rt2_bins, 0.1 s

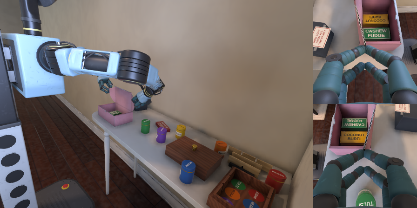R 461 -223 910, 10 70 -71, 99 -11 4, 0, tips 18 -6 130, 19 4 129, -19 5 130, -19 -8 130. L 497 125 910, -4 -71 -71, -99 10 -5, 0, tips 18 5 130, 19 -5 130, -19 -6 130, -19 6 130. Base. Camera -155 -844 1217, 75 58 -32, 63 -77 10

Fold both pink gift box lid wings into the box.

0 124 132 127 128 128 128 255 128 128 128 128 128 128 128 128 128 128 128 128 124 125 128 128 128 128 254 128 128 128 128 128 128 128 129 128 128 128 128 128 128 128
